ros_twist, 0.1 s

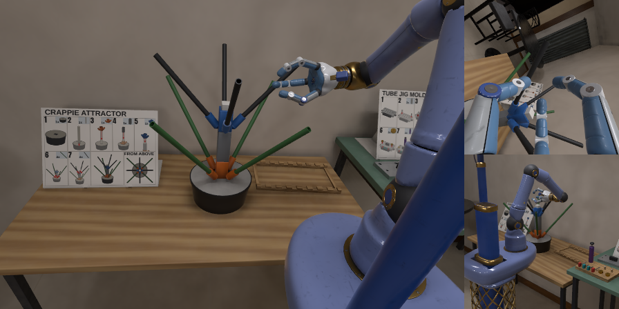R 417 150 503, -4 99 -11, 79 10 61, 39, tips 0 -28 147, 24 14 146, -24 14 147. Base. Camera -218 419 704, 82 -20 -53, -19 -98 8

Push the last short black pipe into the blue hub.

twist: {linear: {x: -0.007, y: -0.004, z: 0.011}, angular: {x: 0.00, y: 0.00, z: 0.00}}
gripper: {position: 0.039}
thumb: {thumb_x: 0.000, thumb_y: 0.000, thumb_z: 0.000}
index: {index_x: 0.000, index_y: 0.000, index_z: 0.000}
middle: {middle_x: 0.000, middle_y: 0.000, middle_z: 0.000}
cmd_vel: {linear: {x: 0.000, y: 0.000}, angular: {z: 0.00}}
